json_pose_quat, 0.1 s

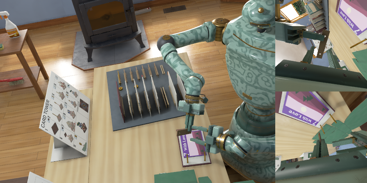R 590 -1 154, 57 32 -76, -27 94 19, 3. L 608 53 179, 27 -94 -19, 57 32 -76, 44. Base. Camera 1203 674 1257, -37 -64 -67, -77 62 -16
{"right": {"position": [0.590, -0.001, 0.154], "rotation": [0.318, -0.100, 0.933, 0.137], "gripper": 0.003}, "left": {"position": [0.608, 0.053, 0.179], "rotation": [0.295, 0.155, 0.756, -0.563], "gripper": 0.044}, "base": [0.000, 0.000, 0.000]}

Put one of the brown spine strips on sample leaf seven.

{"right": {"gripper": 0.000}, "left": {"position": [0.609, 0.049, 0.176], "rotation": [0.295, 0.154, 0.756, -0.563]}}
